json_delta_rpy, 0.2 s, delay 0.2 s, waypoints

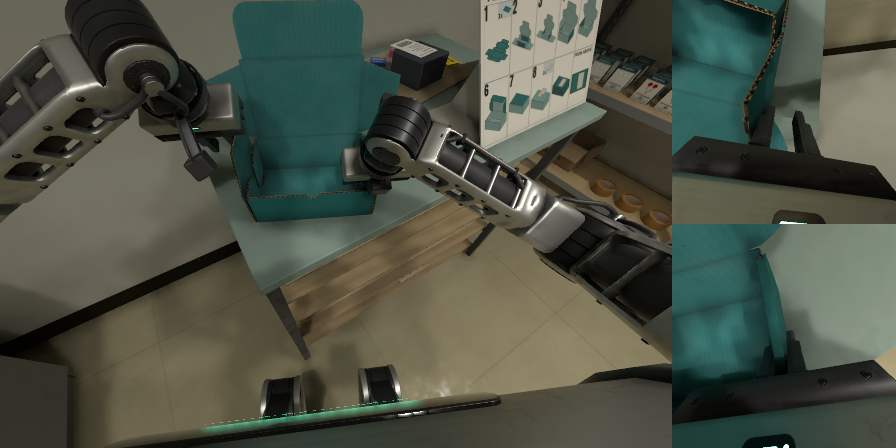R 471 -105 27, 50 0 -87, 0 -100 0, 9. L 488 137 122, 53 -2 -85, -1 100 -2, 26. Base. Head -6 54. Camera 113 -8 388, 58 -6 -81, -10 -99 0

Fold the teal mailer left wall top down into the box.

{"right": {"position": {"x": 0.6, "y": 0.1, "z": -0.8}, "rotation": {"roll": -0.1, "pitch": -0.4, "yaw": 0.3}, "grip": 0.00}, "left": {"position": {"x": 5.3, "y": -30.5, "z": -2.6}, "rotation": {"roll": 0.0, "pitch": -0.2, "yaw": -0.1}, "grip": 0.56}, "base": {"forward": 0.7, "left": 0.0, "turn_left": 0.0}, "head": {"pan": 0.3, "tilt": -0.6}}
